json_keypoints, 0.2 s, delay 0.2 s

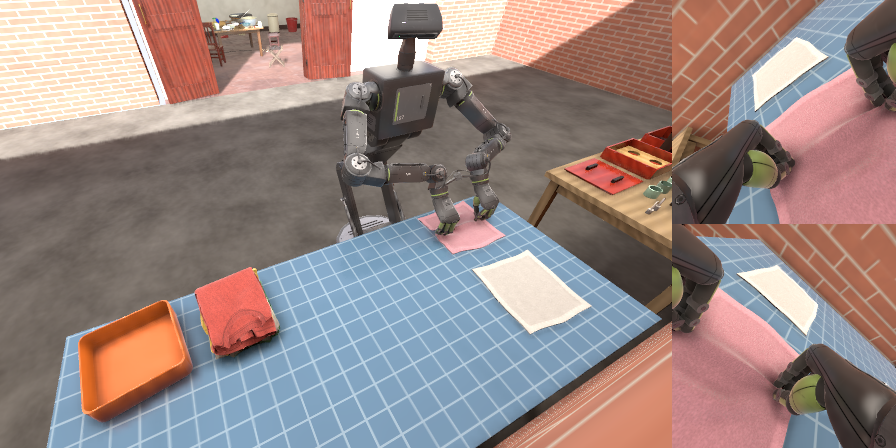R 489 -55 802, 0 0 -100, 100 2 0, 0, tips 15 38 125, 21 52 126, 3 51 125, -13 47 121, -28 49 110. L 486 111 801, -1 0 -100, -100 -2 1, 0, tips 13 -44 123, 22 -48 125, 4 -47 125, -13 -47 121, -28 -49 110. Base. Camera 1078 -784 1607, -67 31 -68, 42 91 0
{"right": {"points": [489.1, -54.7, 921.7, 479.2, -55.1, 801.7, 499.2, -54.7, 801.7], "thumb": [15.5, 37.9, 124.9], "index": [21.2, 52.1, 126.1], "middle": [3.2, 50.6, 124.9], "ring": [-12.6, 46.6, 121.2], "little": [-27.9, 48.7, 109.6]}, "left": {"points": [486.6, 111.1, 920.6, 476.0, 110.4, 800.7, 496.0, 110.8, 800.5], "thumb": [12.9, -44.4, 123.1], "index": [21.6, -47.5, 124.8], "middle": [3.5, -47.1, 124.8], "ring": [-12.8, -46.6, 121.2], "little": [-27.8, -48.7, 109.6]}, "base": [0.0, 0.0, 0.000]}

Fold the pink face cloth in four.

{"right": {"points": [491.0, -55.3, 942.3, 481.2, -55.6, 822.3, 501.2, -55.3, 822.3], "thumb": [19.1, 71.6, 108.4], "index": [19.2, 32.6, 117.0], "middle": [4.9, 42.1, 120.9], "ring": [-12.6, 46.5, 121.2], "little": [-27.8, 48.7, 109.6]}, "left": {"points": [489.7, 109.4, 942.1, 478.7, 110.1, 822.2, 498.7, 110.5, 822.1], "thumb": [18.7, -71.8, 108.8], "index": [18.7, -30.8, 116.7], "middle": [4.8, -39.7, 120.6], "ring": [-12.8, -46.5, 121.2]}}
